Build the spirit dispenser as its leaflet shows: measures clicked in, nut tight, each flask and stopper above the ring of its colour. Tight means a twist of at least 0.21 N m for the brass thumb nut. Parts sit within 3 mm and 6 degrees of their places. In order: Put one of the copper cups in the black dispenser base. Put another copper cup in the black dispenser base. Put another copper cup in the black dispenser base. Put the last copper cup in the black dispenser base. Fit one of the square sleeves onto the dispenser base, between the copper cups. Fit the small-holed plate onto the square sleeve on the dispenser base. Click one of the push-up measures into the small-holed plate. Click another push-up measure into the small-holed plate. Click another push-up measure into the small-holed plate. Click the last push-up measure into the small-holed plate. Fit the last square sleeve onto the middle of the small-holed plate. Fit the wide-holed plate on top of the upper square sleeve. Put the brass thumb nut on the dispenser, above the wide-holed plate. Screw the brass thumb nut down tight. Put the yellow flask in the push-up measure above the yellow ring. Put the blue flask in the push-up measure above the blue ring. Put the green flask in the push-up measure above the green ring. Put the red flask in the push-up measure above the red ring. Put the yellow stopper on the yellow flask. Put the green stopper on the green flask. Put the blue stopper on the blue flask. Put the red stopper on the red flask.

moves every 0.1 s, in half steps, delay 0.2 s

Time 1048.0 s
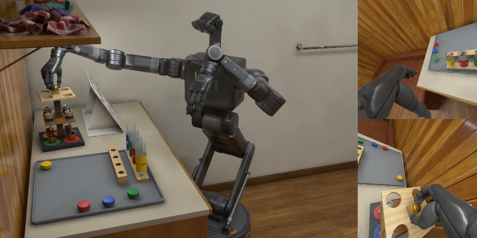C522 R352636688500600500472500404034t515523624i523572625m506571625r490540566l478539559e415617752 L518631609500600501550499587096t515512623i521394624m504394625r487393622l472396602e595627620

R504496502
hold
hold
hold
R501498503
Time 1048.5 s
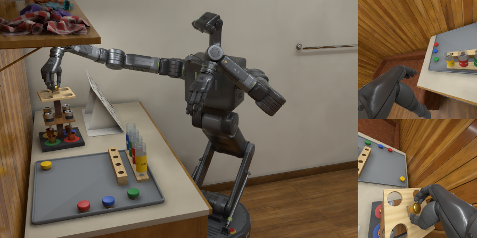C522 R352636688500600500476500403034t515523624i523572625m506571625r490540566l478539560e416616750 L518631609500600500550500587096t515512623i521394624m504394625r487393622l472396602e595627620

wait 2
Rt500499500i500501500
R503496499t500504500i500497500m500495500
R503496499500502500500
Rm500495500
R504496500499504502500t500498500i500497500m500495500
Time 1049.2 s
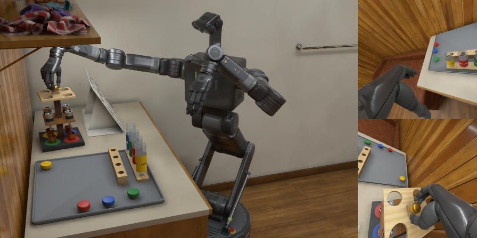C522 R351636689500600500476500403033t515523624i523572625m506570625r490540566l478539560e416616749 L518631609500600500550499587096t515512623i521394624m504394625r487393622l472396602e595627620

Rt500498500i500497500m500495500
R504498502500502500500i500497500m500501500
R504498502500502500500i500497500
R504498502500506500500i500497500
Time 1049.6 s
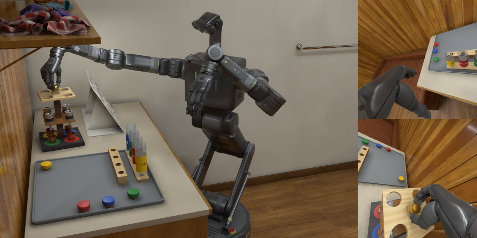C522 R351636688500600500474500403027t515524624i523567625m506565626r490540566l478539560e416617750 L518631609500600501550499587096t515512623i521394624m504394625r487393622l472396602e595627620

R504496502500518500500i500497500
R502496501500536500500t500503500i501500500m500498499e497506535
R504496502500564500500t501512498i500497499m500494498r500500498l501501498
R504496502500588500500t502519496i499493498m500491497r500500497l501500497
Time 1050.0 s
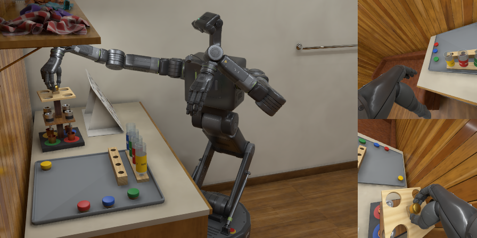C522 R351636688500600500469500405027t515523624i523564625m506567625r490540566l478539560e415617752 L518631609500600501550499587096t515512623i521394624m504394625r487393622l472396602e595627620

R504500500500598500500t502518495i498491497m500492497l501500497
R503498499500602500500t502517495i498490497m499490497r500500497l501500497
R503498499500602500500r500500497e502486476 Le496500498
R502498501500602500500r500500497l500500498
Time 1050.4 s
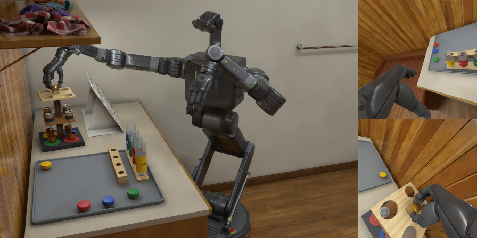C522 R351636689500600500419500441022t515528624i524565625m506565625r490540563l479539557e415619759 L518631609500600500550500587096t515512623i521394624m504394625r487393622l472396602e595626620

R502498501500602500500r500500497l500500498
R504498502500602500500
R504498502500604500500t503518494r500501497l500501498
R504498502500600500500
